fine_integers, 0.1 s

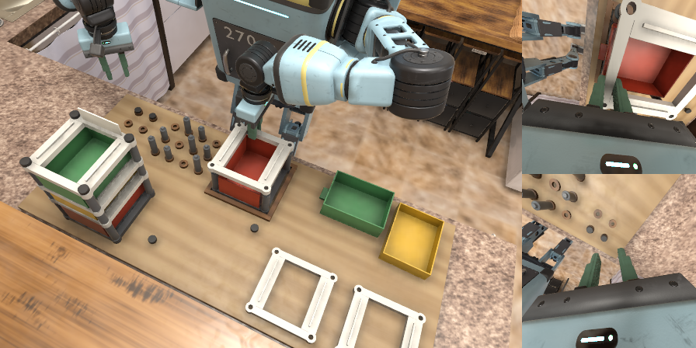R 333 -279 187, 0 0 -100, 72 -70 0, 31. L 301 96 134, 1 0 -100, 100 2 1, 15. Base. Camera 852 343 845, -52 -21 -83, -44 90 5
33299,-27867,18681,28904,12216,-30,3064,30060,9601,13445,22034,22377,124,1533,0,0,0

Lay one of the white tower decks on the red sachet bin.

33325,-27864,18665,28904,12217,-29,3064,29526,9488,13199,22045,22379,116,0,18,0,3
